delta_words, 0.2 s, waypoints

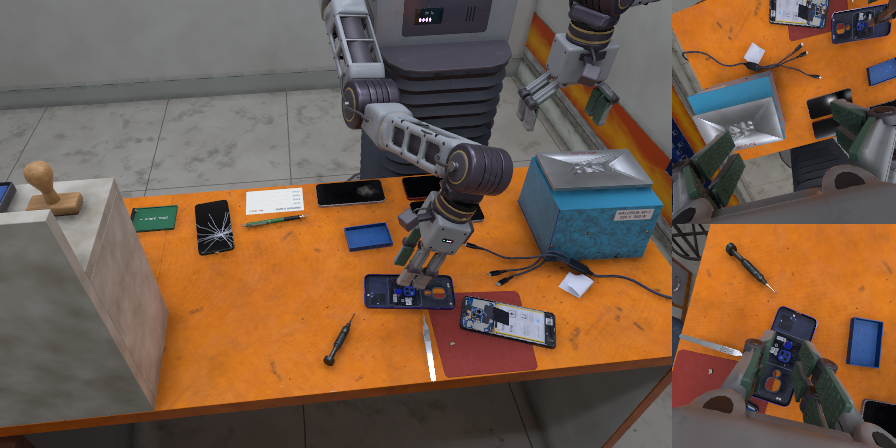R 127 697 588, -33 94 -2, -4 1 100, 34. L 382 509 761, 0 100 0, -99 0 -11, 112. Camera 779, -1 71 71, 100 1 0

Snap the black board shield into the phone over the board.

R left 17 down 9 away 8 cw 2 L right 0
